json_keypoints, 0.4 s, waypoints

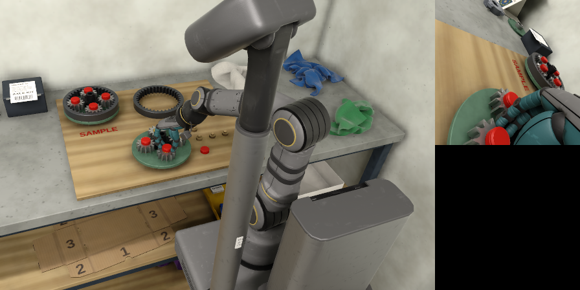R 379 147 74, 0 0 -100, 78 62 0, 24, tips 13 20 105, 21 57 105, 5 57 105. Base. Camera -464 419 814, 69 -35 -63, -38 -92 10
{"arm": {"points": [379.0, 147.4, 193.8, 361.5, 133.4, 73.9, 396.3, 161.1, 73.8], "thumb": [12.7, 20.0, 104.5], "index": [20.8, 56.8, 105.4], "middle": [5.1, 57.5, 105.4]}, "base": [0.0, 0.0, 0.000]}

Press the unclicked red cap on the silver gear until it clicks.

{"arm": {"points": [378.8, 147.4, 194.0, 359.0, 131.5, 74.0, 398.6, 163.0, 74.0], "thumb": [12.7, 16.9, 104.5], "index": [19.8, 60.5, 105.4], "middle": [5.1, 60.7, 105.3]}, "base": [-0.1, 0.0, 0.000]}
